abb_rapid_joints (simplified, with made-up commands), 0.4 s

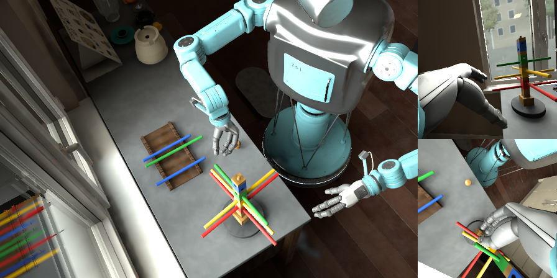R joints 99 23 -72 85 89 -90 -102, 585 -80 967, 64 4 -77, -72 39 -58, 15, tips 15 32 124, 24 61 125, 7 62 126. L joints 31 81 -44 119 122 8 -15, 527 268 895, 40 -64 -65, -87 -4 -49, 96, tips 15 12 123, 21 -106 124, 4 -106 125. Torso joints 214. Base. Camera 1021 340 2094, -35 -37 -86, -58 80 -11
T_ROB_R: MoveAbsJ [99.4,23.4,-72.3,85.2,89.5,-90.3,-101.8], v10, fine, tool0;
T_ROB_R: g_MoveTo 14.8;
T_ROB_R: Set_thumb [14.9,31.8,124.4];
T_ROB_R: Set_index [23.6,61.5,125.2];
T_ROB_R: Set_middle [6.6,61.6,125.6];
T_ROB_L: MoveAbsJ [30.7,81.4,-44.1,118.8,122.3,7.7,-14.7], v10, fine, tool0;
T_ROB_L: g_MoveTo 96.0;
T_ROB_L: Set_thumb [15.2,12.0,123.1];
T_ROB_L: Set_index [21.2,-105.7,124.2];
T_ROB_L: Set_middle [4.1,-106.2,125.3];
Set_torso [213.5];
Set_base [0.0,0.0,0.0];

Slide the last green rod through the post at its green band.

T_ROB_R: MoveAbsJ [91.1,42.8,-68.6,97.4,93.7,-85.3,-87.1], v300, fine, tool0;
T_ROB_R: g_MoveTo 14.9;
T_ROB_R: Set_thumb [14.7,31.7,124.4];
T_ROB_R: Set_index [23.6,61.4,125.2];
T_ROB_R: Set_middle [6.6,61.8,125.7];
T_ROB_L: MoveAbsJ [30.6,81.3,-44.0,118.7,122.1,7.7,-14.6], v10, fine, tool0;
T_ROB_L: Set_thumb [15.1,11.9,123.1];
T_ROB_L: Set_index [21.2,-105.6,124.3];
T_ROB_L: Set_middle [4.1,-106.1,125.3];
